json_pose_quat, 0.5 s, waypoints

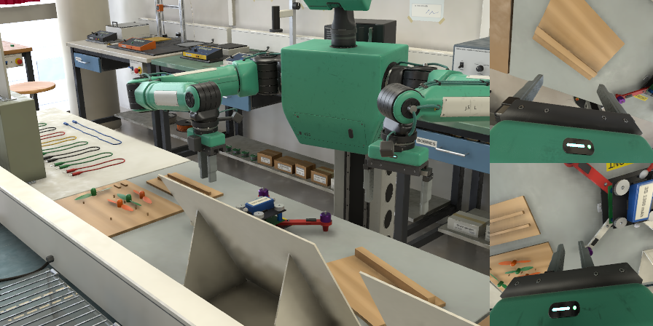R 537 -139 122, 1 0 -100, 31 95 0, 28. L 564 383 171, 0 0 -100, -3 -100 0, 110. Base. Camera 1688 824 680, -76 -56 -33, -58 81 -4
{"right": {"position": [0.537, -0.139, 0.122], "rotation": [0.003, 0.157, 0.988, 0.002], "gripper": 0.028}, "left": {"position": [0.564, 0.383, 0.171], "rotation": [0.001, -1.000, 0.017, 0.000], "gripper": 0.110}, "base": [0.000, 0.000, 0.000]}

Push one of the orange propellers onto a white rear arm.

{"right": {"position": [0.543, -0.326, 0.117], "rotation": [0.002, 0.184, 0.983, 0.000]}, "left": {"rotation": [0.002, -1.000, 0.017, 0.000]}}
